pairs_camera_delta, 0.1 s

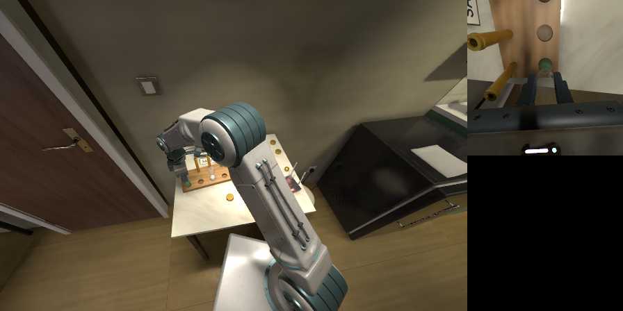R -225 97 721, 0 67 74, 37 69 -62, 27. Base. Head 13 48. Camera 693, 0 -67 -74

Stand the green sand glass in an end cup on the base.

position x=+1 y=-7 z=-7 grip=-2 | base forward=+0 left=+0 turn_left=+0.0
